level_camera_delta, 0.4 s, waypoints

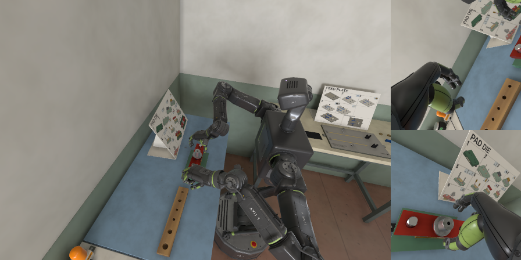R 57 742 694, 0 100 0, -82 0 57, 70, tips 14 3 124, 24 89 125, 7 89 125, -10 40 61, -22 41 54. L 15 656 413, -44 90 -2, 69 32 -65, 24, tips 15 -27 124, 24 -66 125, 6 -67 125, -10 -41 66, -21 -39 60. Base. Camera 1758, 4 66 75, 100 -6 0

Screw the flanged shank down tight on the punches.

R519472531503472507496t500503501i500499500m499499500r500500504l501498504 L500500501500500500499t500500500i500500500m500499500r500500499l500500500 B500500500
